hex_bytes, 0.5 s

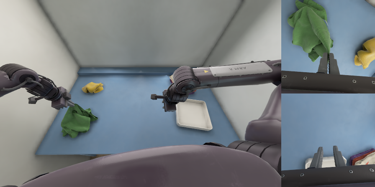R 147 506 288, -1 96 30, -3 -30 95, 25. L -428 510 292, -1 99 16, -34 -15 93, 3. Base. Camera 689, 0 80 59, 100 0 0

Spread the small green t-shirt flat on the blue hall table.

800800800800800800C6854B86F4296127128C9F6F800800800
